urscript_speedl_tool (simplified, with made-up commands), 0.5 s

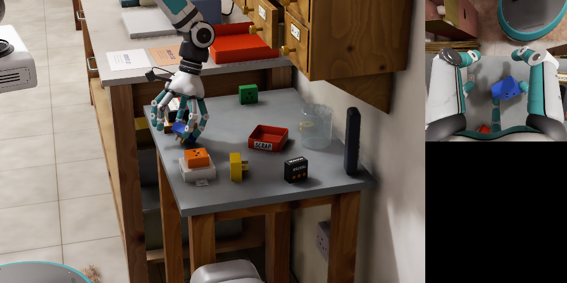R -123 808 1684, -28 91 -32, 60 42 68, 98, tips 0 -56 146, 54 -17 147, 34 46 147, -34 46 147, -54 -17 147. Base. Camera 872, -1 45 89, 100 3 0

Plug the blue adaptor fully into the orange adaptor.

speedl(in_tool([-0.001, -0.015, -0.057, 0.00, 0.00, 0.00]), a=5)
rq_move(100)
set_thumb([0.000, 0.000, 0.000])
set_index([0.000, 0.000, 0.000])
set_middle([-0.003, -0.001, -0.002])
set_ring([0.002, -0.002, -0.002])
set_little([0.000, 0.000, 0.000])
set_base([0.000, 0.000, 0.000])
